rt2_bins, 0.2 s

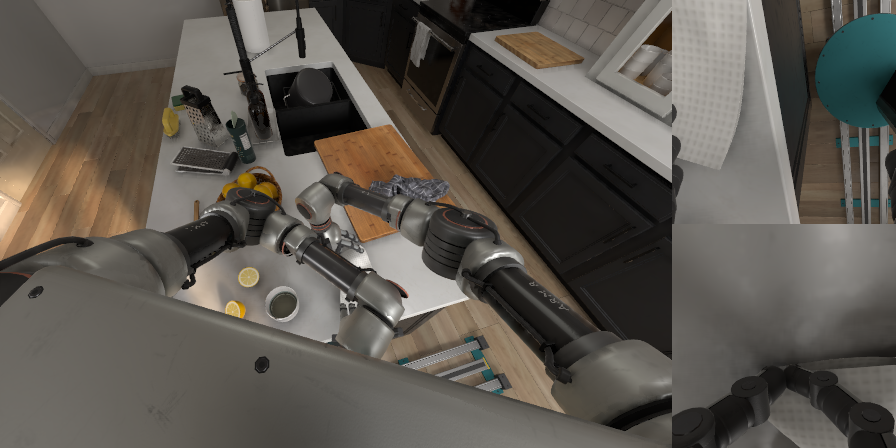R 458 122 19, -8 -20 -98, 53 -84 13, 0, tips 0 -7 144, 23 91 138, 0 6 147, -23 91 138. L 235 4 50, 16 5 -99, -94 -29 -17, 126, tips 0 76 145, 23 -74 146, 0 -74 147, -23 -75 147. Base. Head 15 56. Camera 118 17 723, 54 14 -83, 26 -97 0

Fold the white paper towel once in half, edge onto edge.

0 128 128 128 128 128 128 255 128 128 128 128 128 128 128 128 128 128 128 128 130 125 127 128 126 132 0 128 128 128 128 128 128 128 128 128 128 128 128 128 128 128 128 128
